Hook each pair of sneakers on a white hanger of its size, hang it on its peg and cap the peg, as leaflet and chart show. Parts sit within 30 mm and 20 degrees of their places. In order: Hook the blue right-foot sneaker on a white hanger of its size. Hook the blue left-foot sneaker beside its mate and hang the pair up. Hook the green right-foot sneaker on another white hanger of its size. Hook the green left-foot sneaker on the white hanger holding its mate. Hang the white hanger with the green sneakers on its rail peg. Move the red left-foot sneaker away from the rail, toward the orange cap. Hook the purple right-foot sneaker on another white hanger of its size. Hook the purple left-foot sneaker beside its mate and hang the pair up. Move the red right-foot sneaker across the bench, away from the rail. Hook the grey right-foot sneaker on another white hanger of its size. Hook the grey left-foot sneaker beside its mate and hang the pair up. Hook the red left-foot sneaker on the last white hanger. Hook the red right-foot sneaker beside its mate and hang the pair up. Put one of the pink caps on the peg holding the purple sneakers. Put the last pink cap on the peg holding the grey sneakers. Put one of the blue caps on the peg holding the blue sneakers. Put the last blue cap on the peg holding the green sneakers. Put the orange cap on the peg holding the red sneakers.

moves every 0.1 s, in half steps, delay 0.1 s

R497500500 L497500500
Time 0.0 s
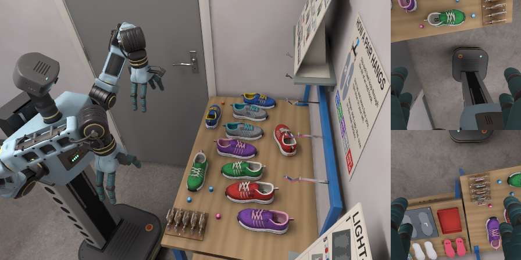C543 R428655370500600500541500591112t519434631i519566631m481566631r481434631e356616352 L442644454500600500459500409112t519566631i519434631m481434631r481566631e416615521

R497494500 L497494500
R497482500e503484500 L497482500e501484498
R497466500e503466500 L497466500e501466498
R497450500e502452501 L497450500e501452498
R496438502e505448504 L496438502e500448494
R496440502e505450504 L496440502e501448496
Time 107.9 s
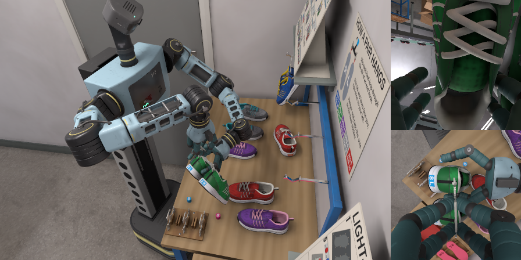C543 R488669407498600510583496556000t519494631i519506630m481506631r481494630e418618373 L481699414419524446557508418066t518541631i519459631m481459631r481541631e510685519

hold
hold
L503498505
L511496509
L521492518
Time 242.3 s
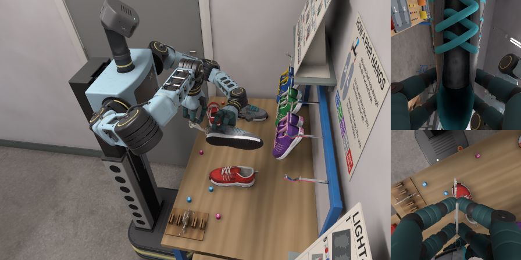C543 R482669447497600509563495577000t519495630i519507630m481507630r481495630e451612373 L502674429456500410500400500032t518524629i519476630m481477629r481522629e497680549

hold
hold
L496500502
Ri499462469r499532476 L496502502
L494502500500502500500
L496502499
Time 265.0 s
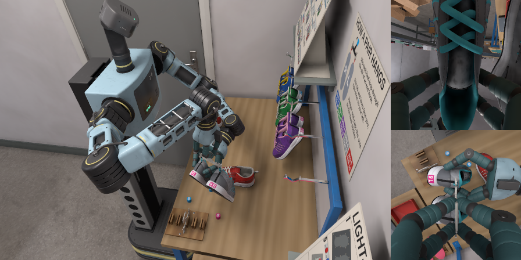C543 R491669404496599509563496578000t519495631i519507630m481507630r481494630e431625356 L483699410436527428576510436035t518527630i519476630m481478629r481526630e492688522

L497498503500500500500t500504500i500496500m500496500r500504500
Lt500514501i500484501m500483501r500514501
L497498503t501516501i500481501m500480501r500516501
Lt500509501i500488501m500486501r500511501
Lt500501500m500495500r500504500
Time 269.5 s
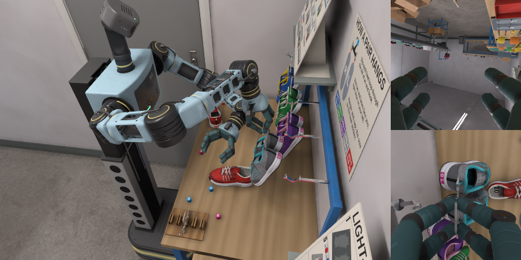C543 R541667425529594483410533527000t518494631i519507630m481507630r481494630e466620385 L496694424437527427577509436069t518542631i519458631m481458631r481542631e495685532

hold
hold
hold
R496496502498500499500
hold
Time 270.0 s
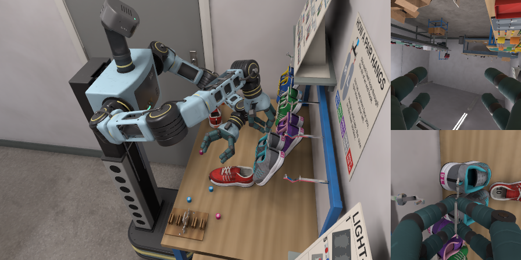C543 R543667426531594483409534524000t518494631i519507630m481507630r481494630e467620386 L496694424437527427577509436069t518542631i519458631m481458631r481542631e495685532

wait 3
L497498500
hold
hold
R499496502497502500500
R501496498492504501500
R510498495485506503500
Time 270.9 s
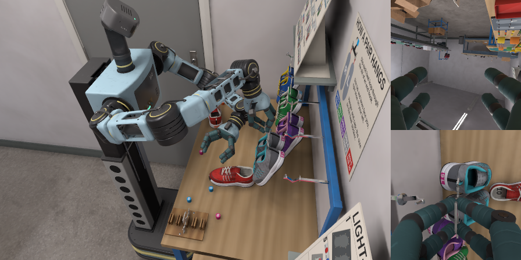C543 R543667426531593482409534524000t518494631i519507630m481507630r481494630e467620387 L496694424437527427577509436069t518542631i519458631m481458631r481542631e495685532

R516502490480506504500
R524504487476508506500
R530504483475508505500
R534504484478508505500
R533504486482508503500
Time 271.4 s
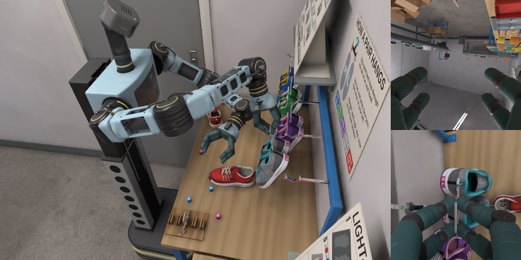C543 R547668423525591467409534523000t518494631i519507630m481507630r481494630e471620396 L496694424437527427577509436069t518542631i519458631m481458631r481542631e495685532

R536502489489504501500
R537498490
R539498488
R537498490
R528500492
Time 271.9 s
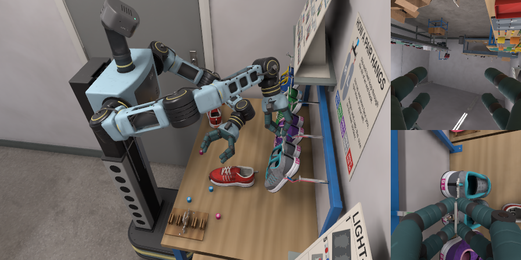C543 R556669420522589460409533524000t518494631i519507630m481506630r481494630e476623407 L496694424437527427577509436069t518542631i519458631m481458631r481542631e495685532

R517506496
R508512496510496495500
R504516495519492493500e495504462
R504516493528490492500e490498450 L496500499
R505516494529490491500e490504450
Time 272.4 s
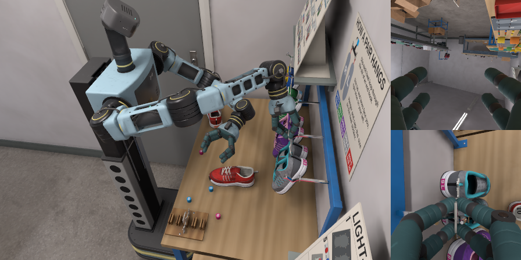C543 R561671418524590464409534524000t518494631i519507630m481506630r481494630e477626408 L496694425437527427577509436069t518542631i519458631m481458631r481542631e495685532

R508514494525490492500
R508512496521492494500
R505508497
R500502500
hold
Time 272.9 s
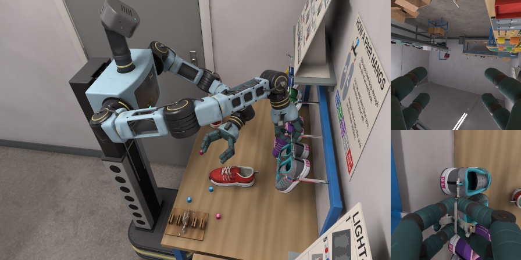C543 R564675417531594482409534524000t518494631i519507630m481507630r481494630e475627400 L496694424437527427577509436069t518542631i519458631m481458631r481542631e495685532

Rt501524485i499464470m499464471r499534473
hold
hold
hold
R496498502t500521488i499467476m499468477r499530478
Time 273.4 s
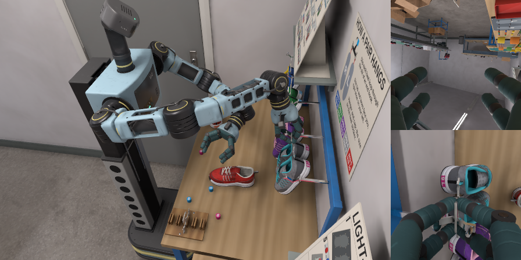C543 R564675418531594483409534524000t519494631i519507630m481506630r481494630e475628399 L496694424437527427577509436069t518542631i519458631m481458631r481542631e495685532

R495500503t500509496i500485492m500485492r500514493
R493500505t500499500i500501500m500501500r500499500
R492500506t500497500i500503500m500503500r500497500
R495500506t500496499i500505500m500505500r500496499
Rt500494499i500508500m500507500r500494499
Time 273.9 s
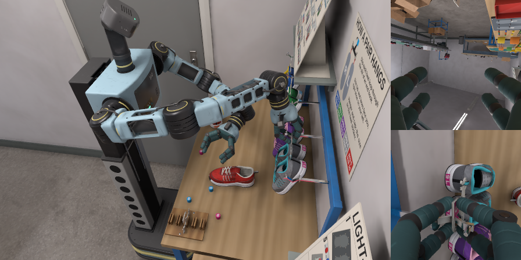C543 R563675418531594483409534524002t519490632i519509630m481509630r481490631e475627399 L496694424437527427577509436069t518542631i519458631m481458631r481542631e495685532

Rt499494499i500505501r500494500
Rm500503501r500496501
Rt499499500r500499501
hold
R497498500t500501500r500501500 L499500502t500506500i500495500m500494500r500506500
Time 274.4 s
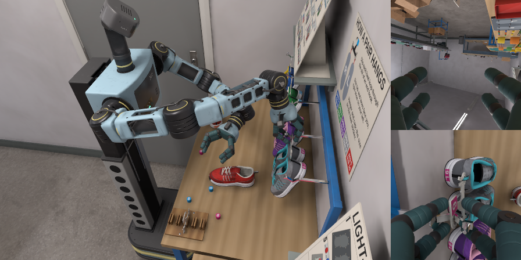C543 R563675418531594483409534524014t518484631i519514631m481515631r481485631e475628399 L495694424437527427577509436069t518542631i519458631m481458631r481542631e495685532

R494492500 L501500511t500511500i500489500m500489500r500511500
R492486504 L503504524503500500500
R486472507 L509508545506500500500m500493500r500507500
R481462510 L518512565508500496500
R474460512502498501500 L527518591514498496500e503486568
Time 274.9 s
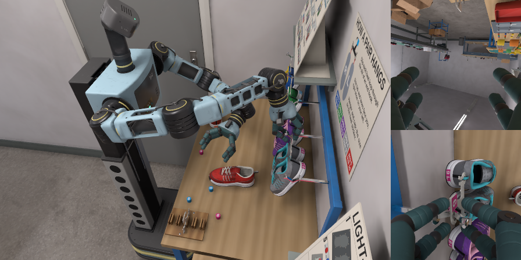C543 R562672419531594483409534524013t518485631i519514631m481515631r481485631e475626399 L497695429437529428577510437089t518553631i519447631m481448631r481553631e495685535

R467466514502498504500 L533524609520498496500e501480579
R463472513502496504500 L538530622525496495500e498474585
R458476509502494507500t500494500i500507500m500506500r500494500 L539534627529496493500e495470580
R455482501504494508500 L539536627533496492500e493466576
R450488494504494511500 L540536626536496491500e493462570
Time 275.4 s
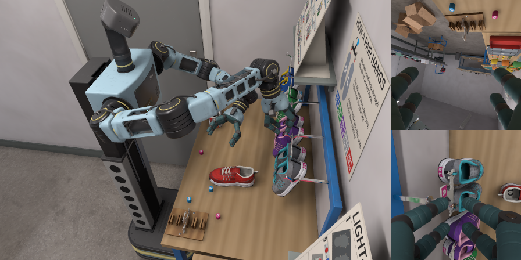C543 R555665422529595485408532521019t518482631i519517631m481517631r481483631e472622395 L506702455441543432580517442090t518553631i519447631m481447631r481553631e495681554

R445500485504494511500m500503500r500497500 L540536626540494490500e492460564
R441510476502492513500 L541536624543490489500e491458560
R436524467504494514500 L539534625544488488500
R431536460504494514500 L539532625544488485500
R425550452504496514500e462516436 L540530626544486482500
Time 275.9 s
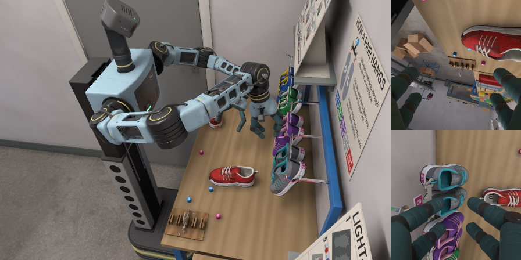C543 R543667418522597488404523517026t518479631i519521631m481521631r481479631e466622385 L515711483450567445585526455090t518553631i519447631m481447631r481553631e492672569

R422564444503498515500 L541530624545484481500
R418576439504500517500 L540526623544484479500
R417588434503502518500 L538524619542484478500
R415594433503504515500 L538522613538482477500
R417600434501506514500e443536446 L536520606535482477500
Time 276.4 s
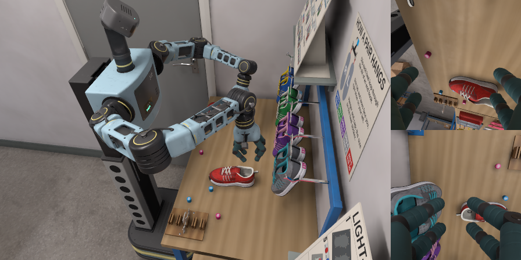C543 R525683405511599491402513517026t518479631i519521631m481521631r481479631e456627370 L525717511468588465594524475090t518553631i519447631m481447631r481553631e486664581

R420602437500506513500 L532518598532482478500
R423604440500506513500 L530518591529482478500
R427604441501508511500 L527518583525484479500
R432606445502508510500 L525520576524484481500
R439600451501506508500 L522520563521486481500
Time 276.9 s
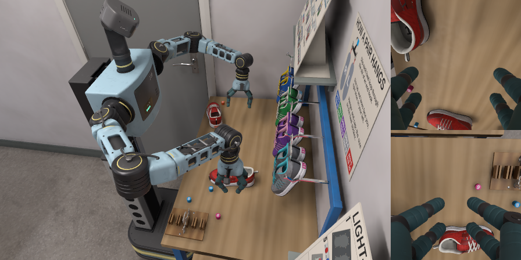C543 R508707391502600491403504522026t518479631i519521631m481521631r481479631e443636359 L533722533487597482599512492090t518553631i519447631m481447631r481553631e480659588

R449590462499504507500 L517520551520486483500
R461576472 L513518534514490486500
R471562481500502503500e490516494 L507518522512492489500
R482544490e498508499 L504516508506494492500
R491528495 L500514503504496495500
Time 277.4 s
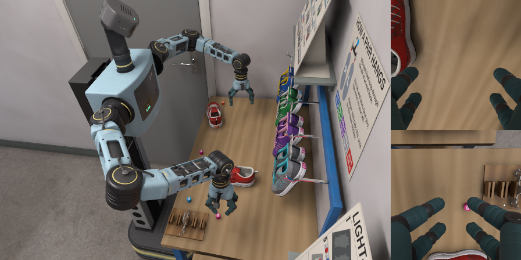C543 R499725384498600492403500525026t518479631i519521631m481521631r481479631e436643355 L537727542499600493600502502090t518553631i519447631m481447631r481553631e477657590

R496514499
L498504499501500498500
hold
R497500500
L497498500
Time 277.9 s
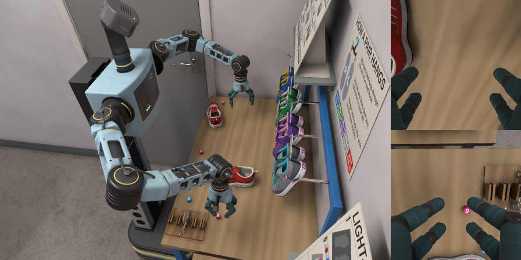C543 R498728384498600492403500525026t518479631i519521631m481521631r481479631e436644355 L537729542500600495600500503090t518553631i519447631m481447631r481553631e477658590

hold
hold
R498500499
hold
hold
R500498500
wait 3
B496500500
B485500500
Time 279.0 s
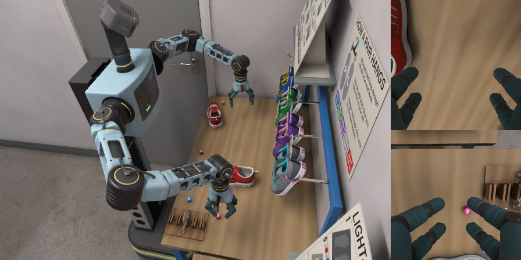C543 R498728384497600492403500525026t518479631i519521631m481521631r481479631e437644355 L537728542500600495600500503090t518553631i519447631m481447631r481553631e477658590

R494498500 B470499499
B457499499
B448499499
B446499499
B449499500
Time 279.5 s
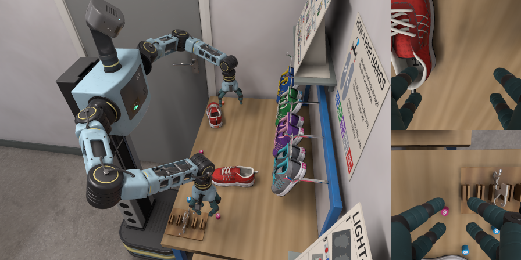C543 R480728388498600492403500525026t518479631i519521631m481521631r481479631e418644359 L520728546500600495600500503090t518553631i519447631m481447631r481553631e459657595

B457499500
B469499499
B485499499
hold
hold
